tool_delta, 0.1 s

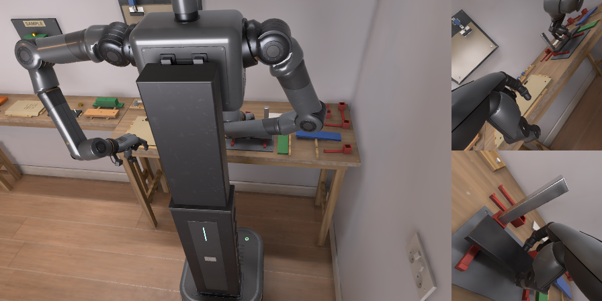R 46 912 1078, 33 94 -5, 30 -5 95, 25, tips 16 18 123, 26 76 124, 6 45 64, -14 43 56. L -416 829 891, 11 95 29, -51 30 -81, 32, tips 17 -13 123, 26 -79 125, 6 -44 75, -13 -40 67. Base. Camera 1772, -5 68 73, 100 7 0

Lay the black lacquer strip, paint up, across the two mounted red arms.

R501500502500500500485t504523495i498477494m500500500r500500500 L500500500t500500500i500500500m500500500r500500499 B500500500
